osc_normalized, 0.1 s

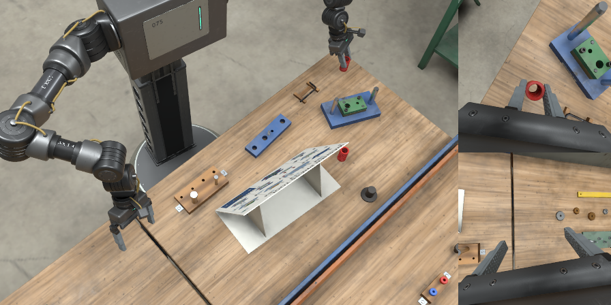R 559 -391 272, 40 -11 -91, 35 -90 26, 110. L 284 628 95, 38 18 -91, 45 -89 1, 31. Base. Camera 1124 -447 1679, -40 26 -88, 53 85 1

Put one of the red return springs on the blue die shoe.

[0.000, 0.000, 0.000, 0.000, 0.000, 0.000, -1.00, 0.111, -0.001, 0.076, -0.002, -0.002, 0.028, 1.00, 0.000, 0.000, 0.000]
